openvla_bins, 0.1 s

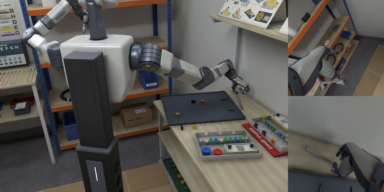R 607 -8 1690, 5 90 44, 99 2 -16, 11, tips 17 28 107, 18 65 108, 6 43 74, -10 40 66, -21 39 60. L -358 -427 1711, 6 90 44, -25 44 -86, 96, tips 15 12 123, 21 -106 124, 4 -106 125, -13 -107 122, -28 -104 102. Base. Camera 814, -6 -90 -44

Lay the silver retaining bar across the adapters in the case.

128 128 128 128 128 128 30 128 128 128 128 128 128 128 128 128 128 128 128 128 128 128 128 128 128 128 128 128 255 128 128 128 128 128 128 128 128 128 128 128 128 128 128 128 128 128 128
